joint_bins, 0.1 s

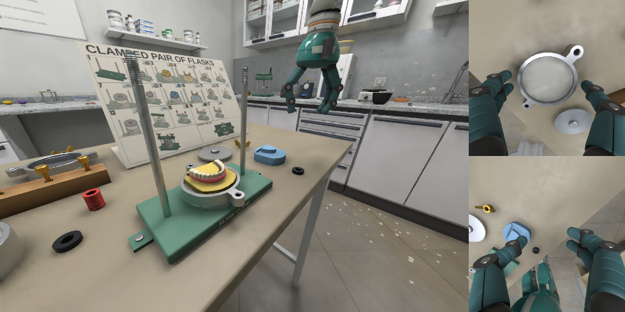R joints 92 99 -75 106 -77 84 -31, 435 -418 127, 1 0 -100, -51 -86 0, 62, tips 0 -40 145, 12 39 146, -12 40 147. L joints 92 61 -77 65 -85 82 -85, 601 333 35, 0 0 -100, -32 -95 0, 110, tips 0 65 145, 12 -63 147, -12 -63 147. Torso joints 449. Base. Head -32 24. Camera 184 -48 175, 78 -48 -41, -52 -85 0

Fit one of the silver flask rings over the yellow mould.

128 128 128 128 128 128 128 128 128 128 128 128 128 128 128 128 128 127 127 128 128 128 127 128 224 128 128 128 128 128 128 128 128 128 128 128 128 128 128 128
